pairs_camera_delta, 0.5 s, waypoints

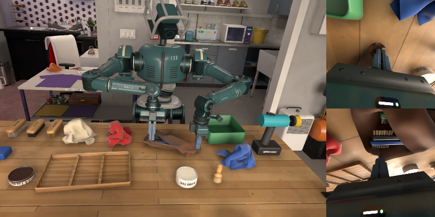R -51 128 991, -5 100 0, 100 5 5, 2. L 155 167 1007, -6 90 43, 3 44 -90, 3. Base. Camera 604, 6 -90 -43

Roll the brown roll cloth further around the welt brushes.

R: position x=+0 y=-9 z=+10 rotation rx=-5.8 ry=+0.2 rz=+0.0 grip=-2 | L: position x=+0 y=+0 z=+0 grip=-3 | base forward=+0 left=+0 turn_left=+0.0
